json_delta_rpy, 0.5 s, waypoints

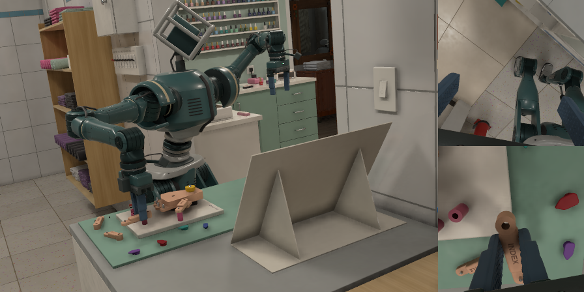R 352 -617 76, 0 -1 -100, 95 -30 1, 18. L 307 281 278, 0 0 -100, 0 -100 0, 110. Base. Camera 1291 -1471 529, -59 78 -22, 81 58 -11

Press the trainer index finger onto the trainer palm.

{"right": {"position": {"x": -32.4, "y": 95.9, "z": 15.5}, "rotation": {"roll": 0.2, "pitch": 0.0, "yaw": 3.5}, "grip": 0.00}, "left": {"position": {"x": 0.1, "y": 0.0, "z": -0.1}}, "base": {"forward": -0.1, "left": -0.1, "turn_left": 0.0}}
